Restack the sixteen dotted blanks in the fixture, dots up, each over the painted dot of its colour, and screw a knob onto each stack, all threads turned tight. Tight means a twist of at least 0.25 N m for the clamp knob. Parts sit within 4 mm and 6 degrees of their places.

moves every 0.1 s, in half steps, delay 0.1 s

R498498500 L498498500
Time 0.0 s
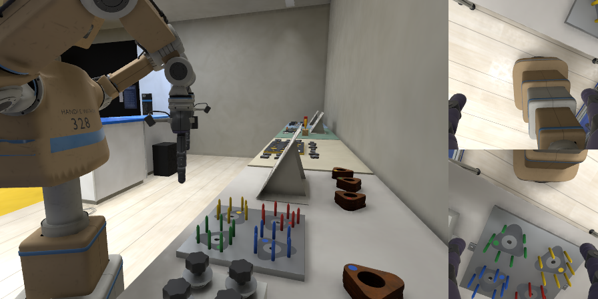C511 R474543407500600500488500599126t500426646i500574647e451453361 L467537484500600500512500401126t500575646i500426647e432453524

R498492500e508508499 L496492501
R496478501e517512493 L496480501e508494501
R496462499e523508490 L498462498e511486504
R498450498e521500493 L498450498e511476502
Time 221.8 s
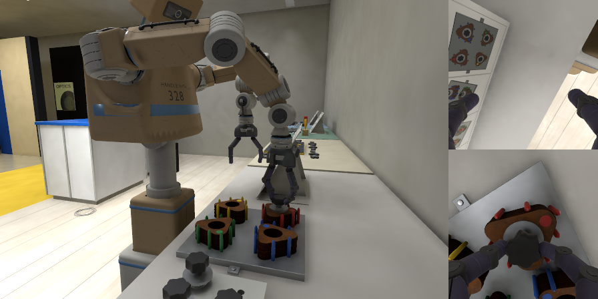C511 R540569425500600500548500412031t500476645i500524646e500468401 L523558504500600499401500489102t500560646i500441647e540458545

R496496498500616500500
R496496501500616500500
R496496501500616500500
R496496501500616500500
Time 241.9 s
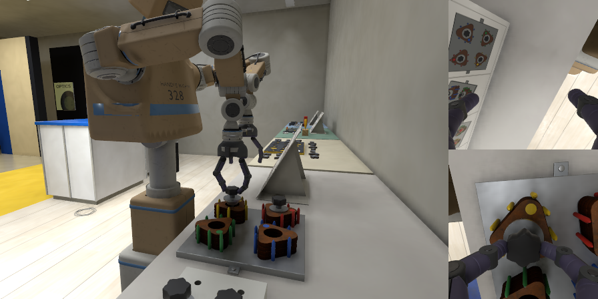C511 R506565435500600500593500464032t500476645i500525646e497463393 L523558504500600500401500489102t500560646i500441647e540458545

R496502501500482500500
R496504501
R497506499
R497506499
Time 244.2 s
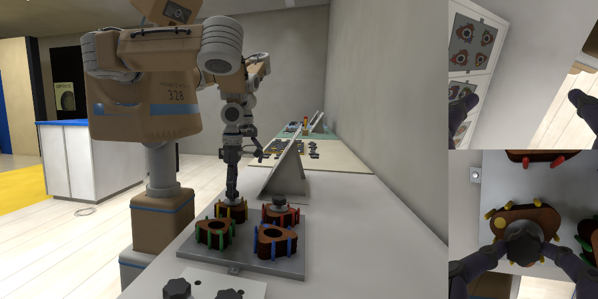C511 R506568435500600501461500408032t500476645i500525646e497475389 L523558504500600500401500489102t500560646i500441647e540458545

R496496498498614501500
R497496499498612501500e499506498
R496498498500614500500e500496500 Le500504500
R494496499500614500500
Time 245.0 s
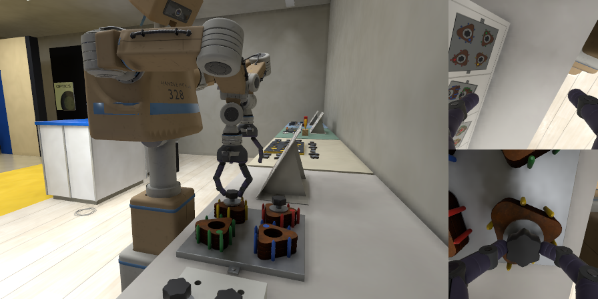C511 R507568435501600500412501548032t500475645i500525646e497474389 L523558504500600500401500489102t500560646i500441647e540459545

R497496499501614502500e501494502
R496496501501616502500
R496498501500614500500e500502500
R496498501500616500500e501498502
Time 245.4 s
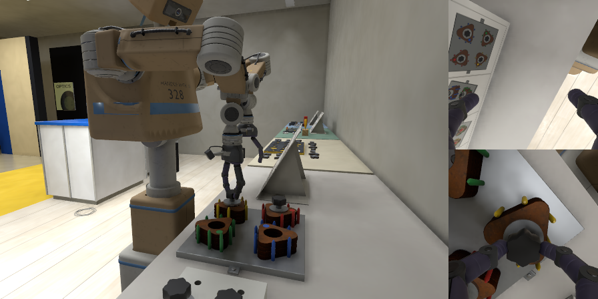C511 R506568435500600500477500597032t500475645i500525646e497474389 L523558504500600500401500489102t500560646i500441647e540459545

R496496501500614500500
R496496501500616500500e500496500
R497498499500616500500
R497498499500612500500t500517494i500475491e500506500
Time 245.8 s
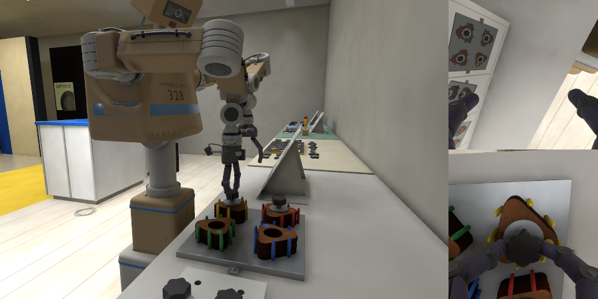C511 R506568435500600499556500583032t500476645i500525646e497474390 L523558504500600500401500489102t500560646i500441647e540459545

R497498499500604500500t500506499i500491498
R497498499500580500500t500499500i500501500
R497498499500518500500t500497500i500503500
R497498499500452500500t500495500i500504500
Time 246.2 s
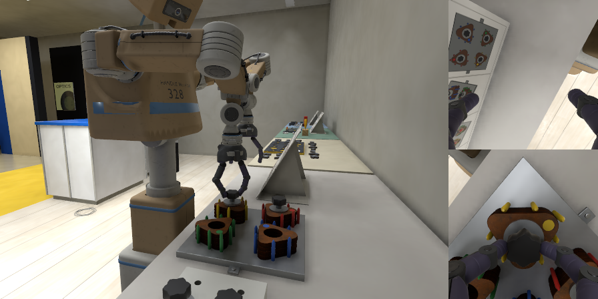C511 R506568435500600499595500532036t500474646i500527646e497476389 L523558504500600500401500489102t500560646i500441647e540459545

R497498499502410499500t500493500i500506500e505482504
R497498499502392499500i500505500
R497498499500386500500t500497500i500503500
R498496501500384500500
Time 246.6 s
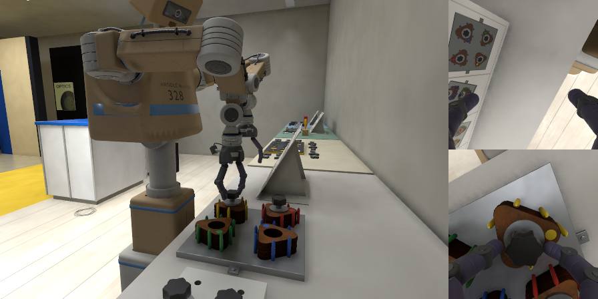C511 R506568435500600500556500583048t500467646i500532646e497473390 L523558504500600500401500489102t500560646i500441647e540459545

R498498501500384500500
R497498499500384500500e502476511
R497498499500388500500
R497496499502386499500
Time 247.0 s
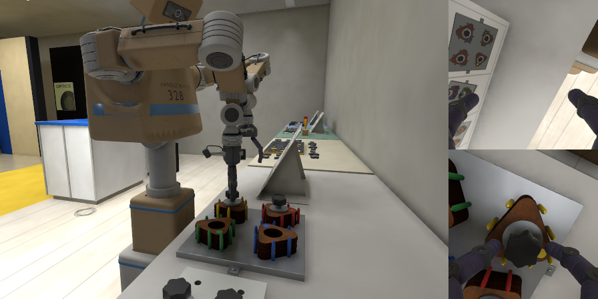C511 R506568435500600500475500597048t500467646i500532646e498468392 L523558504500600500401500489102t500560646i500441647e540459545

R497496499502384499500
R497496499500384500500
R497498499499384498500e501478516
R497498499500388500500
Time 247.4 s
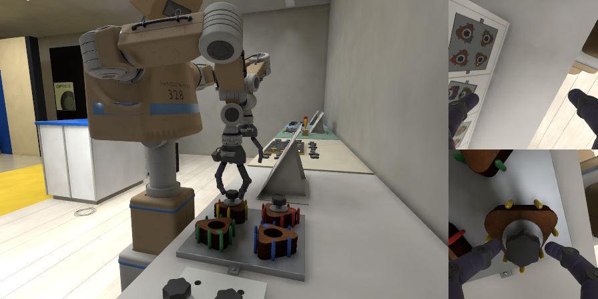C511 R506568435500600500411500545048t500467646i500532646e498464394 L523558504500600500401500489102t500560646i500441647e540459545

R497498499500386500500
R497496499500386500500
R497496499502384499500e499478513
R497498499502386499500
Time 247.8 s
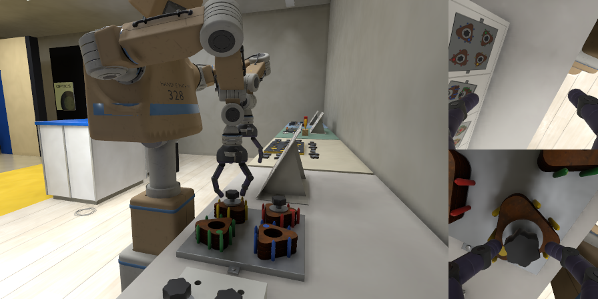C511 R506568435500600500406500465048t500467646i500532646e498460397 L523558504500600500401500489102t500560646i500441647e540459545

R499498498500384500500
R497498499500384500500e501496504
R497498499500384500500
R497498499502384499500e500504500
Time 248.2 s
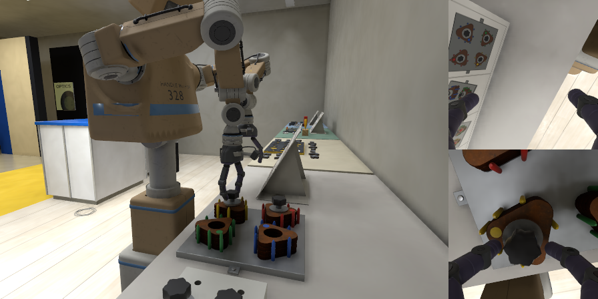C511 R506568435499600500464500407048t500467646i500532646e498458399 L523558504500600500401500489102t500560646i500441647e540459545

R497496499502386499500
R497498499500384500500e501504497
R497498499500384500500
R497498499500386500500t500505500i500494500
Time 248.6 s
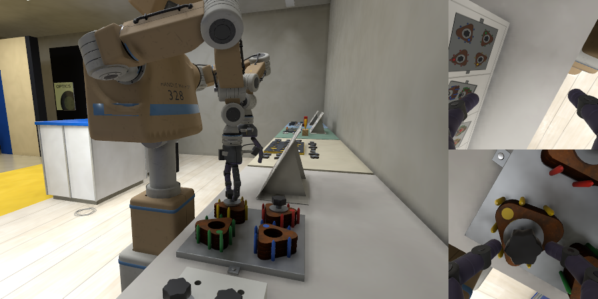C511 R506568435499600500545500411048t500467646i500532646e498458399 L523558504500600500401500489102t500560646i500441647e540459545

R497498499502386499500t500511500i500488500
R498496501502392499500t500511500
R499496498500430500500t500502500i500499500
R497498499t500503498i500491497
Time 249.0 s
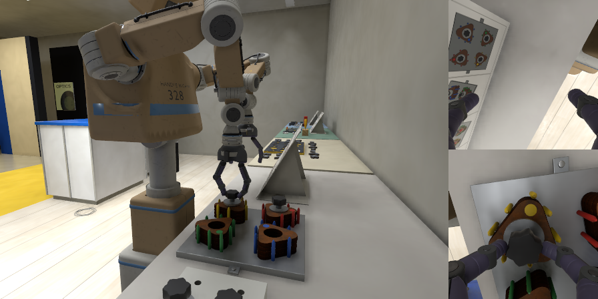C511 R506568435500600500595500468034t500475646i500526647e498455402 L523558504500600500401500489102t500560646i500441647e540459545

R497498499500496500500t500512495i500478492
Rt500521492i500468486
R497496499500508500500
R496496501500546500500t500522492i500468486
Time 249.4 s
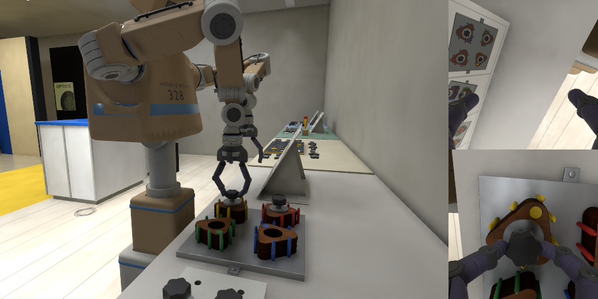C511 R506569435500600500596500472032t500476645i500524646e498455402 L523558504500600500401500489102t500560646i500441647e540459545

R496496501500588500500
R497496499500608500500
R497496499500612500500i500467486
R497496499500610500500
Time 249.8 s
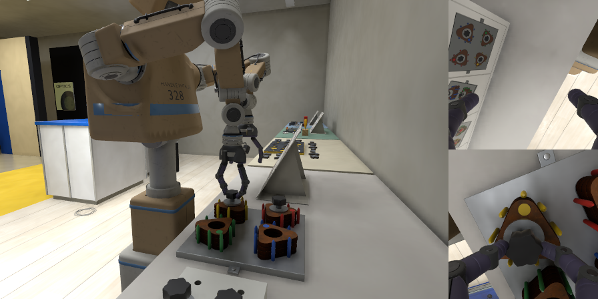C511 R506569435499600500562500421031t500476645i500524646e498459398 L523558504500600500401500489102t500560646i500441647e540459545

R497496499500614500500
R497496499500612500500
R497496499499616498500
R497498499499614498500e500516493
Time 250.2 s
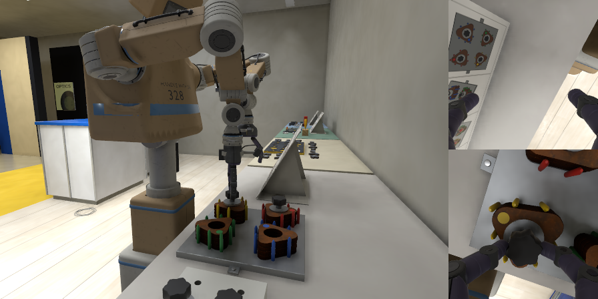C511 R506569435499600501484500401031t500476645i500524646e498464394 L523558504500600500401500489102t500560646i500441647e540459545

R496498498500612500500
R496496498500612500500
R497496499500614500500
R497498499500612500500
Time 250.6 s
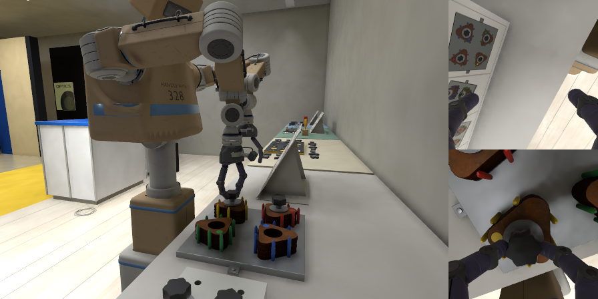C511 R506569435500600500416501445031t500476645i500524646e498468392 L523558504500600500401500489102t500560646i500441647e540459545

R496498498501612502500
R496496498501614502500e499516491 Le501502502
R496498498498614501500
R496498501498612501500
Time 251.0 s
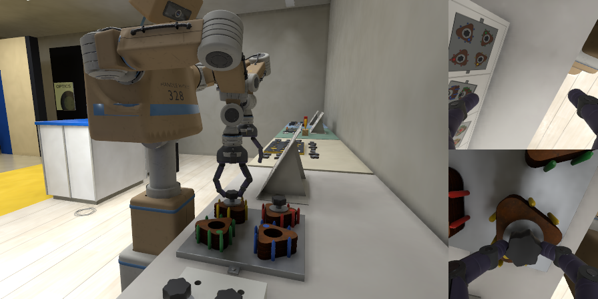C511 R507569435500600501403500523031t500476645i500524646e497471390 L523558504500600499401500489102t500560646i500441647e540459545

R496496501500614500500
R494496499500614500500
R494498499500614500500e500504500
R496498501500612500500e502494503
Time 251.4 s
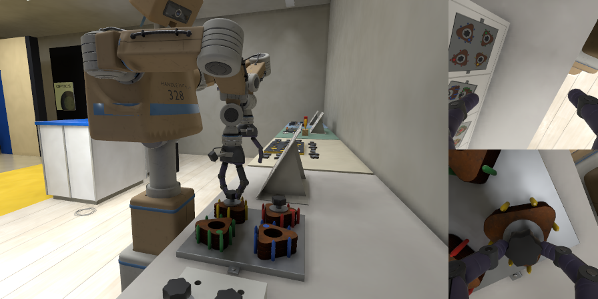C511 R506569435500600500452500588031t500476645i500524646e497475389 L523558504500600500401500489102t500560646i500441647e540459545

R496496501500612500500
R496496501501614502500e500494500
R497498499501614502500
R496498501500612500500e500504500
